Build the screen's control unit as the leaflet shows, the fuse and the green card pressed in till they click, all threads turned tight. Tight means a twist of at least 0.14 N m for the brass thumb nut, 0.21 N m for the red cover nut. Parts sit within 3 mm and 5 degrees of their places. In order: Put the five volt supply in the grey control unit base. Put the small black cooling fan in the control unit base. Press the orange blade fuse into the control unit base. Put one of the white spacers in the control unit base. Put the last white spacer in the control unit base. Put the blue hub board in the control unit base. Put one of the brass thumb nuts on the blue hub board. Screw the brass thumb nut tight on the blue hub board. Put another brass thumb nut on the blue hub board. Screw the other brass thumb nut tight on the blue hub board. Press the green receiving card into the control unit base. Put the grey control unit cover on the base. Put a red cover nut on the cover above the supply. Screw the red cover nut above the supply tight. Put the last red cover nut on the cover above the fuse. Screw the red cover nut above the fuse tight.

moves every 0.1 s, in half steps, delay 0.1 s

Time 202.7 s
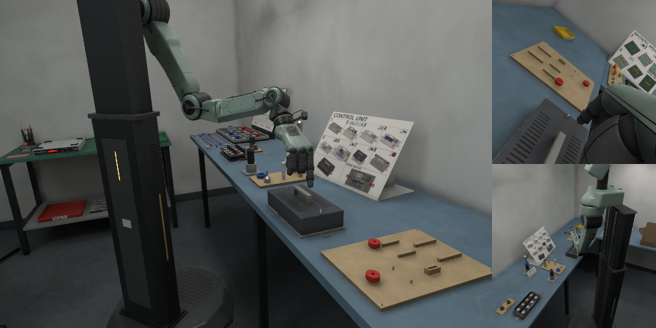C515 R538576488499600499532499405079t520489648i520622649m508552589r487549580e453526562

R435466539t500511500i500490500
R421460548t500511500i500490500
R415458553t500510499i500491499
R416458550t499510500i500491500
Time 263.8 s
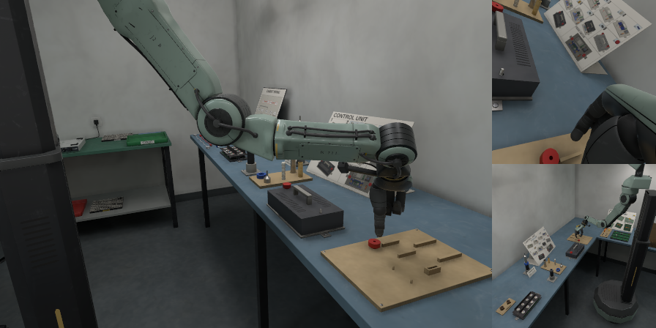C515 R580591431500600500546500589024t519526648i520587650m508552589r487549580e488520420

R497512503
R493532504
R491542505
R493540504
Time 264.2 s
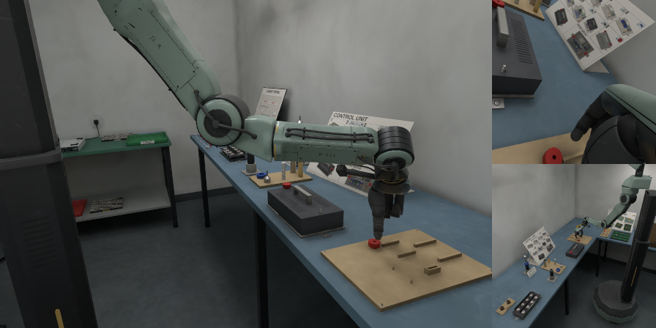C515 R579594432500600500546500589024t519526648i520587650m508552589r487549580e488520420

R494534502
R494530502
R496518501
R498506501
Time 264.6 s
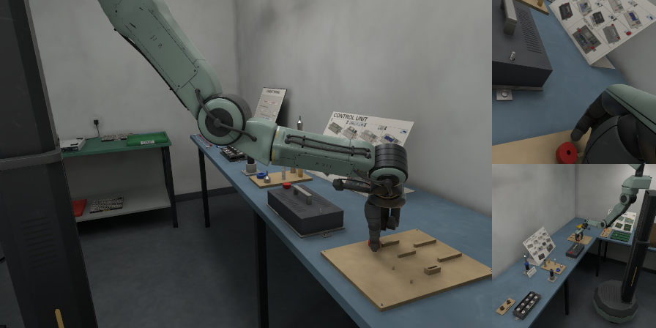C515 R578602433500600500546500589024t519526648i520587650m508552589r487549580e488520420

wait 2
Rt500502500i500498500
Rt500504500i500496500
Rt500504500i500496500
Rt500504500i500495500
